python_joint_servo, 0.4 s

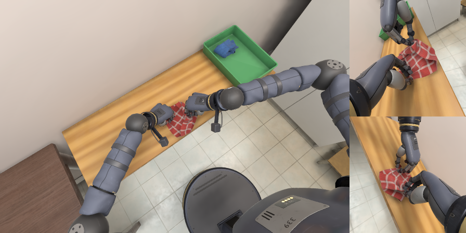R joints 76 31 -90 109 51 -59 44, 502 2 54, 0 0 -100, 74 67 0, 0, tips 16 46 121, 24 57 125, 5 47 121, -10 43 56, -22 42 51. L joints 66 44 -80 94 91 -48 -29, 540 109 15, 2 -5 -100, -33 94 -5, 7, tips 15 -35 124, 23 -57 125, 6 -57 125, -10 -40 66, -22 -39 59. Torso joints 639. Base. Camera 303 191 751, 31 -16 -94, -48 -88 -1
right.servo_j([1.320, 0.542, -1.565, 1.907, 0.891, -1.025, 0.772])
right.gripper.move(0.000)
right.move_thumb(0.016, 0.046, 0.121)
right.move_index(0.024, 0.057, 0.125)
right.move_middle(0.005, 0.047, 0.121)
right.move_ring(-0.010, 0.043, 0.056)
right.move_little(-0.022, 0.042, 0.051)
left.servo_j([1.158, 0.774, -1.404, 1.640, 1.589, -0.830, -0.513])
left.gripper.move(0.007)
left.move_thumb(0.015, -0.035, 0.124)
left.move_index(0.023, -0.057, 0.125)
left.move_middle(0.006, -0.057, 0.125)
left.move_ring(-0.010, -0.040, 0.066)
left.move_little(-0.022, -0.039, 0.059)
torso.move(0.639)
base.move(0.000, 0.000, 0.000)

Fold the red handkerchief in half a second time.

right.servo_j([1.320, 0.542, -1.565, 1.904, 0.893, -1.024, 0.770])
right.move_thumb(0.018, 0.064, 0.112)
right.move_index(0.021, 0.044, 0.120)
right.move_middle(0.005, 0.041, 0.118)
right.move_ring(-0.010, 0.043, 0.055)
left.servo_j([1.148, 0.772, -1.404, 1.631, 1.594, -0.823, -0.525])
left.gripper.move(0.000)
left.move_thumb(0.017, -0.048, 0.120)
left.move_index(0.022, -0.049, 0.123)
left.move_middle(0.006, -0.050, 0.122)
left.move_ring(-0.010, -0.040, 0.061)
left.move_little(-0.021, -0.040, 0.056)
